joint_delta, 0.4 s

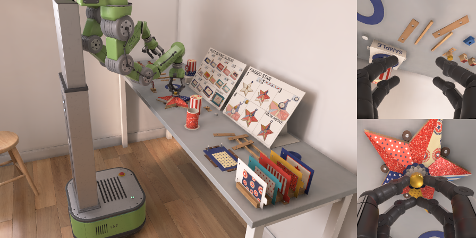R joints -27 1 44 67 121 147 0, 474 5 68, 0 0 -100, -85 53 0, 16, tips 18 -15 146, 18 17 146, -18 6 143, -18 -7 143. L joints 24 -26 60 95 142 115 55, 495 383 184, 52 22 -82, -45 89 -4, 56, tips 18 36 147, 18 -36 147, -18 -35 147, -18 36 147. Torso joints 714. Base. Camera -268 -1623 763, 38 81 -44, 91 -41 4

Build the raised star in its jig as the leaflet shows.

R519544403576454554955485t500510496i500484494m500496498r500505498 L500499500501500500500501i500500500m500501500r500500500 B500500500
